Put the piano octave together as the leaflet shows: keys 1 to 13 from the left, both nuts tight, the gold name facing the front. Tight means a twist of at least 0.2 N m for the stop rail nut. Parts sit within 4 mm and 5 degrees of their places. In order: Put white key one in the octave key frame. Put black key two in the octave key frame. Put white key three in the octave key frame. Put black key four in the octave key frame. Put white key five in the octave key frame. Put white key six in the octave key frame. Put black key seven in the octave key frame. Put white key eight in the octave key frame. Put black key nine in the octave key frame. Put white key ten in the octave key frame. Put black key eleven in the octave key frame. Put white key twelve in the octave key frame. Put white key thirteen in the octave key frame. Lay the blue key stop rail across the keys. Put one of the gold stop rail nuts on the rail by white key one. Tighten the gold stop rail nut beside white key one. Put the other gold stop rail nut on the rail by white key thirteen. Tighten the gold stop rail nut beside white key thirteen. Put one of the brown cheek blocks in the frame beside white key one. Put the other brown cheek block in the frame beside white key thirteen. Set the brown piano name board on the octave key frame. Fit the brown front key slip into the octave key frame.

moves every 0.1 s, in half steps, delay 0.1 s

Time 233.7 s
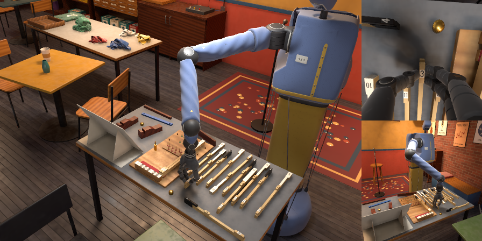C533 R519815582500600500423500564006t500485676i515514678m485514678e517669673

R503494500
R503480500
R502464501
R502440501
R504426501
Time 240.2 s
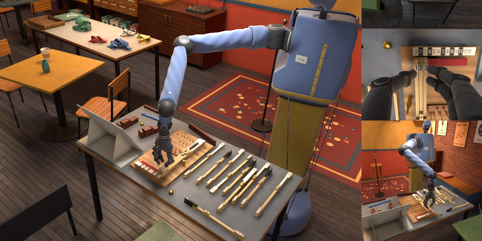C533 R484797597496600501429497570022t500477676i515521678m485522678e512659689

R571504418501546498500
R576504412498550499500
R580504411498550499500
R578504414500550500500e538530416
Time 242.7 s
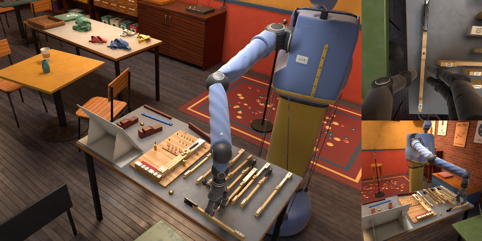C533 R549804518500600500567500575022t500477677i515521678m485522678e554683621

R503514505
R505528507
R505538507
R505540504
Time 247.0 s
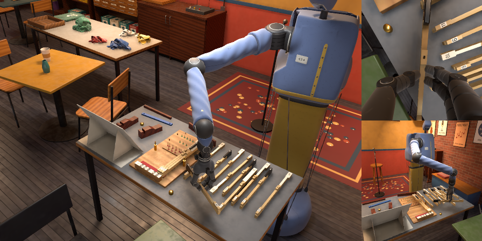C533 R534796554501600497593500536006t500486676i515515677m485515678e525678659

R452482610498544496500
R454484611500544497500
R454482608500542497500
R454482611500542497500
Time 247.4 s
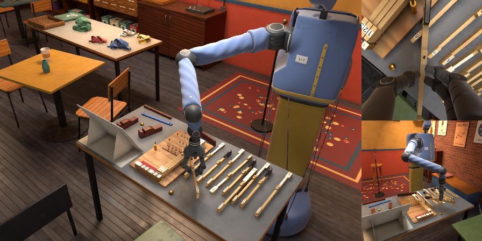C533 R523793578501600495600499503006t500486676i515515677m485515678e514677686

R454482611498542499500
R454482608496542499500e484480616
R454482608497542497500
R455482610498542499500
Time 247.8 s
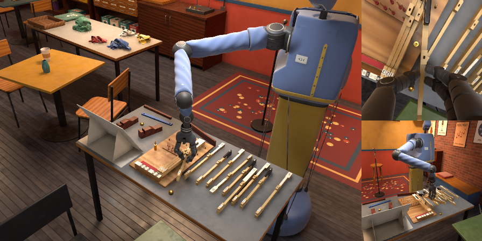C533 R512790603500600492596498471006t500486676i515515677m485515678e510673713

R459486602498540499500
R464492590498536499500
R472514569500526500500
R485536542500516500500
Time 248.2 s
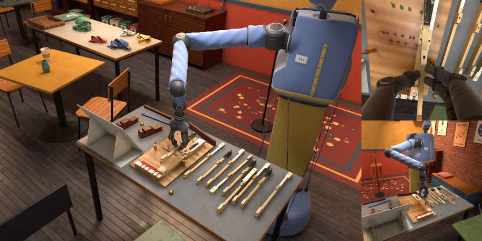C533 R503787623498600490584496446006t500486676i515515677m485515678e510670736

R493540520
R499532507
R503514500
hold
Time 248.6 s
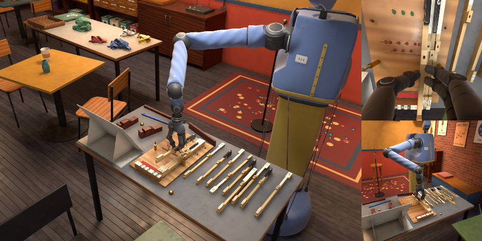C533 R500795631498600490578496437006t500486676i515515677m485515678e510671740

R503496503
R503496503499502502500
hold
hold
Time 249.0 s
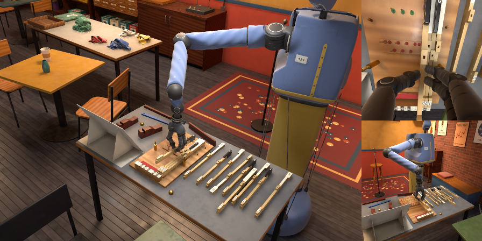C533 R500796631497599490578496437006t500486676i515515677m485515678e510672740

hold
hold
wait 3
R500508500
R500520500501498498500
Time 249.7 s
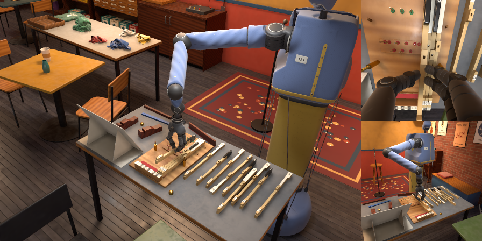C533 R500796631497599490577496437006t500486676i515515677m485515678e510672740

R501522498t500521490m500481491
R501516498
R504508498
R506504500
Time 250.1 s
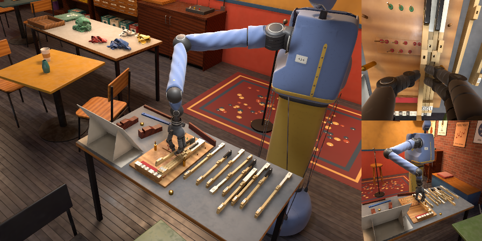C533 R499801631498600491578496438006t500486676i515515677m485515678e510674738

R506506500
R504508501
R502508501
R502508501
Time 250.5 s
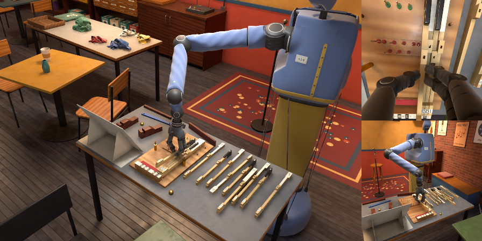C533 R500803631498600491578496438006t500486676i515515677m485515678e510675738

R503506500
R503504500
R503500500499500502500
hold
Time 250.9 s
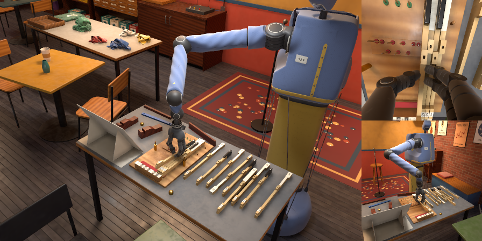C533 R500806631498600491578496437006t500486676i515515677m485515678e511676737

hold
Rt500516493i500486495m500485494
Rt500506498i500495498m500495498
Rt500499500i500501500m500501500
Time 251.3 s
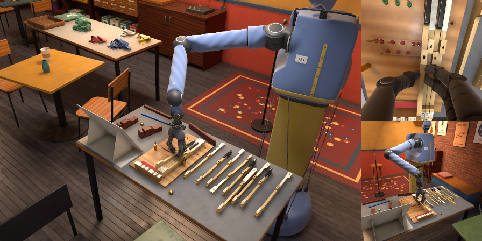C533 R500806630497599490578496437007t500486676i515515678m485515678e511676737

Rt500498500i500502500m500502500
Rt500497500i500503500m500503500
Rt500497500i500504500m500504500
Rt500496500i500503500m500503500
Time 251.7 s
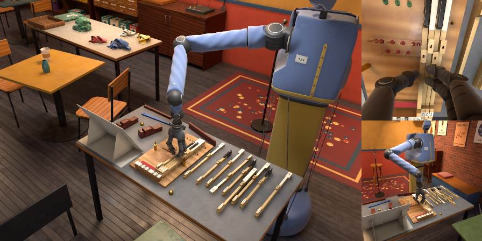C533 R500806630497599490578496438012t500483677i515518678m485517678e511676737

Rt500496500i500501500
hold
hold
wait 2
R503482503t500499500i500502500m500501500
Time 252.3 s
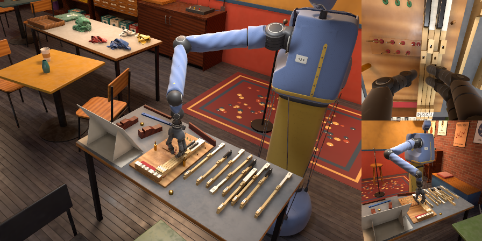C533 R500806630497599490578496438019t500478677i515520678m485520678e511676737

R504462501
R508436497500496500500i500501500m500501500
R516420490501490498500m500501500
R537432476503474500500
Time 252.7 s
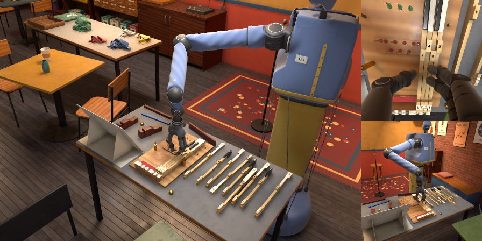C533 R500798630498599490579496439021t500477677i515522678m485521678e510673739

R558458460503458500500
R580488445503442500500
R595504434503430500500e497516421
R603510430504426501500e499516409
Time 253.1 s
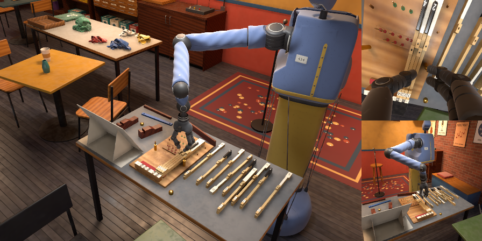C533 R512789622501600491594496465022t500477677i515521678m485521678e510673732

R604510429503424503500e503518402
R604510429502424501500
R607508429502424501500
R604510432502426501500
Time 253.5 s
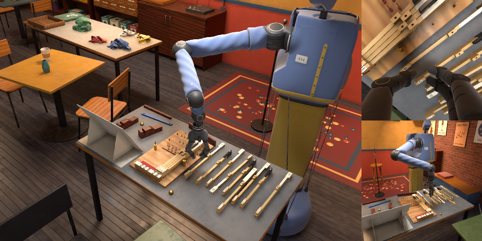C533 R534792606504600494597497522022t500477677i515521678m485522678e510676711

R603510430502426501500e522516389
R604510429502424501500e528512382
R605510427500424503500e534514384
R603510430500426503500e540514387
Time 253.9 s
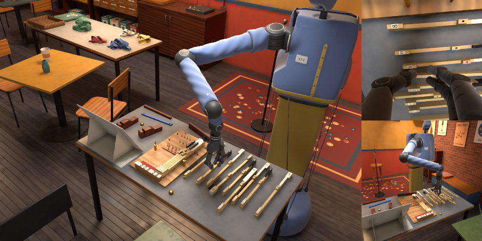C533 R557795590505600499569498573022t500477677i515521678m485522678e515680686

R603510430500426503500e544508388
R606510430499424502500e549506392
R604510432499426502500e556484384
R606510430497424503500e561474384
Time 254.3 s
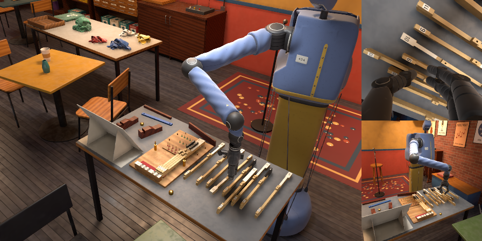C533 R579798574503600501518498598022t500477677i515521678m485522678e525682661

R603508430497424503500e566486393
R603510433499426502500e571496400
R599510435497428500500
R589506440497436500500
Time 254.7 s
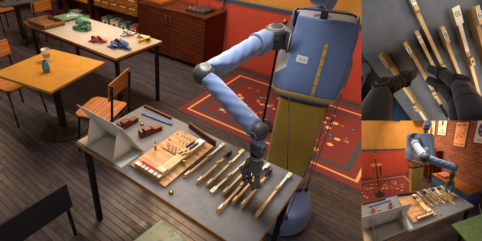C533 R602802558501600502460498592022t500477677i515521678m485522678e540677635

R573504452497448500500
R553504466497462500500
R531502482497478500500
R514500493497490500500
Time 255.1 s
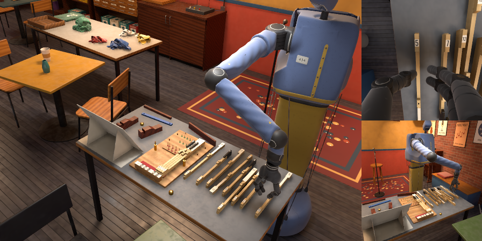C533 R618803546500600501427499568022t500477677i515521678m485522678e553677621

hold
hold
hold
hold
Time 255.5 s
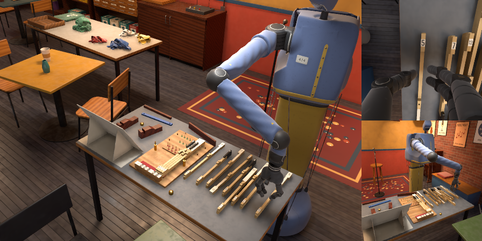C533 R619804545500600500424500565022t500477677i515521678m485522678e554677620

R504496501
hold
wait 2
R504506501
R504516501
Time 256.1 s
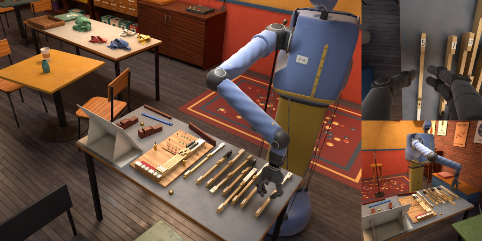C533 R620804545500600500424500565022t500477677i515521678m485522678e554677620

R506528502
R505538504
R503542503
R502540501
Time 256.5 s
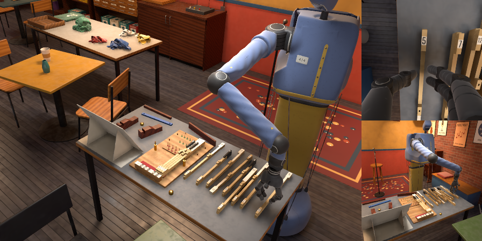C533 R620810546500600500424500565022t500477677i515521678m485522678e555681619

R503532500500500500500
R503518500
R503506503
R503500503
